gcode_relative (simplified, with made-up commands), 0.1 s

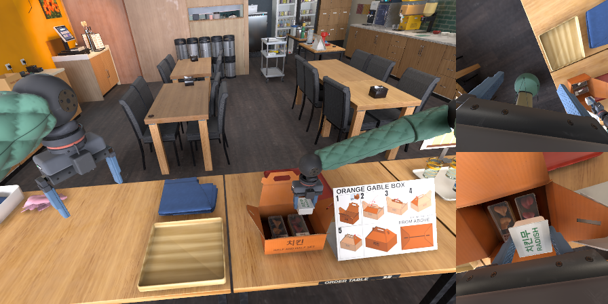R 513 -532 182, 0 0 -100, -79 -61 0, 64. L 800 78 595, 0 0 -100, 0 -100 0, 110. Base. Camera 327 205 930, 51 -66 -55, -81 -58 -6

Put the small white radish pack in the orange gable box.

T1 G91 G1 X-0.3 Y0.5 Z-0.7 A0.0 B0.0 C0.0 S61.4
